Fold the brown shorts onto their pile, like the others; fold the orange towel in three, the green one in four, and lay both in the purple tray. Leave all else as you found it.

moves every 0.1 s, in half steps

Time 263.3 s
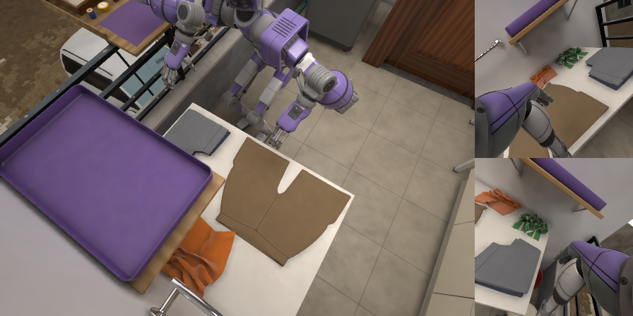C566 R444684414500600500430500428096t515488623i521606624m504606625r487607622e412648488 L538693359500600500570500571096t515512623i521394624m504394625r487393622e599699400

hold
hold
B500503500
B500506499
B501508499
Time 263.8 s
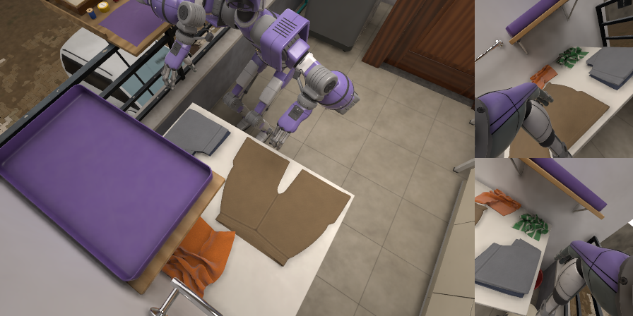C566 R445684413500600500430500429096t515488623i521606624m504606625r487607622e413648488 L538693358500600500570500571096t515512623i521394624m504394625r487393622e600699399

B501511498
B501513498
B501516498
B501518498
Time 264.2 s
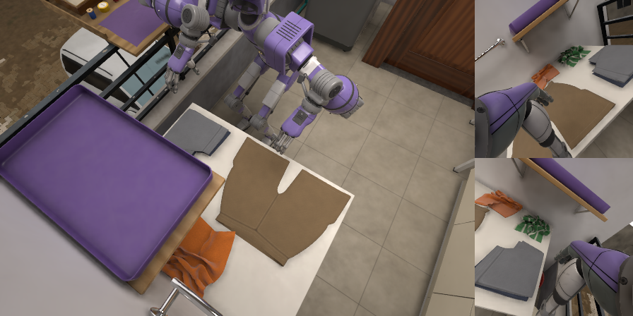C566 R448684409500600500430500429096t515488623i521606624m504606625r487607622e416648484 L542693354500600500570500571096t515512623i521394624m504394625r487393622e603699395

B501521497
B501523497
B501526496
B502527496
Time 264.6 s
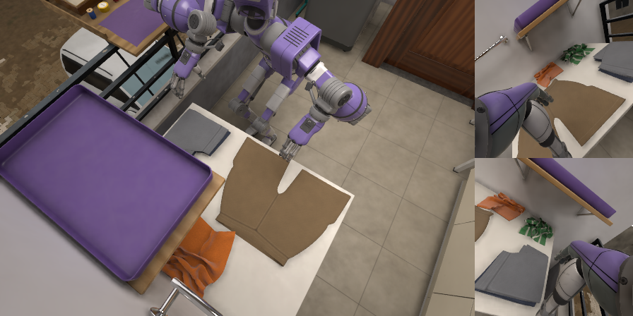C566 R454684403500600500429500430096t515488623i521606624m504606625r487607622e422648478 L547693346500600500571500570096t515512623i521394624m504394625r487393622e609699387

B502529496
B502531496
B502533496
B502535495
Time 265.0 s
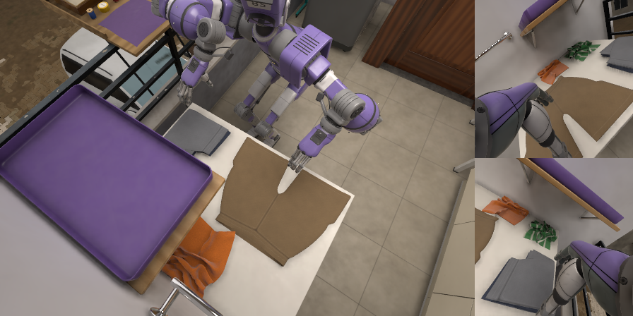C566 R462684393500600500428500431096t515488623i521606624m504606625r487607622e431648470 L554693336500600500572500569096t515512623i521394624m504394625r487393622e616699376

B502536495
B502537495
B502538495
B502539494
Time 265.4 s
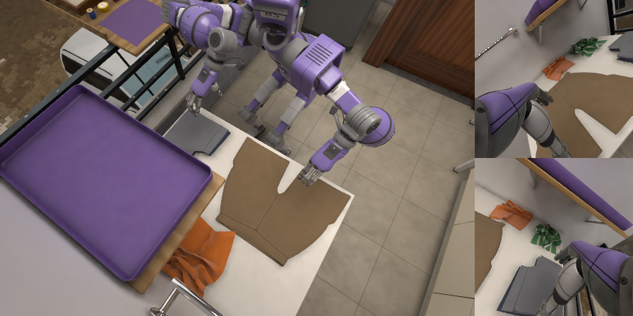C566 R471684383500600500427500432096t515488623i521606624m504606625r487607622e441648459 L562693324500600500573500568096t515512623i521394624m504394625r487393622e624699363

B503540494
B503540495
B502541495
B502542494
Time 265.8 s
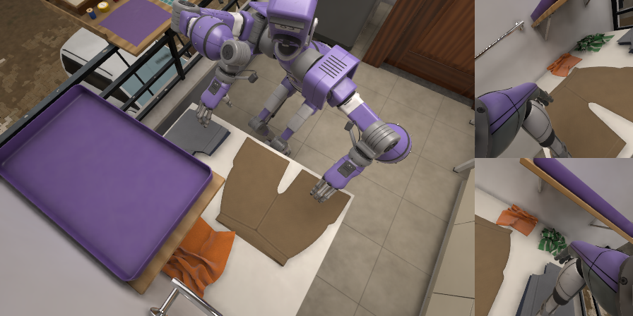C566 R481684371500600500426500433096t515488623i521606624m504606625r487607622e451648448 L571693310500600500574500567096t515512623i521394624m504394625r487393622e634699349

B503541494
B503541494
B502540495
B502541495
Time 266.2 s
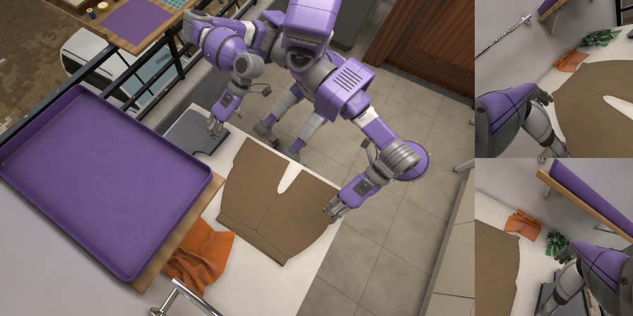C566 R490684358500600500425500434096t515488623i521606624m504606625r487607622e462648436 L579693297500600500575500566096t515512623i521394624m504394625r487393622e643699334

B502539495
B503539494
B503538494
B502537495
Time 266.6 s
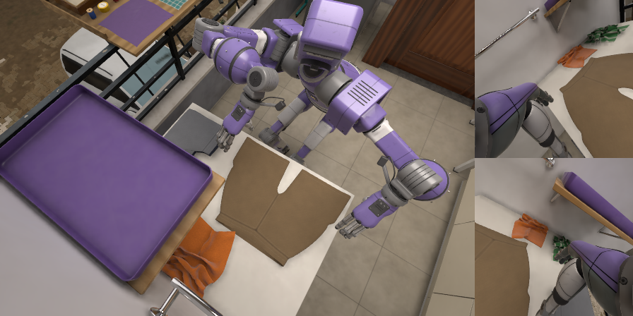C566 R498684348500600500424500435096t515488623i521606624m504606625r487607622e472648425 L586693285500600500576500565096t515512623i521394624m504394625r487393622e651699320

B502536495
B502533496
B502532496
B502530496
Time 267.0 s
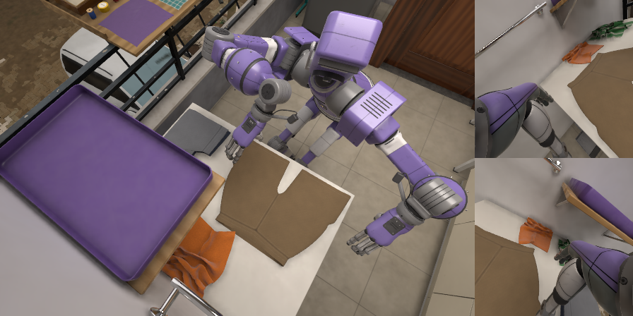C566 R505684338500600500423500436096t515488623i521606624m504606625r487607622e481648415 L593693274500600500577500564096t515512623i521394624m504394625r487393622e658699307

B502529496
B501526496
B501524496
B501522497
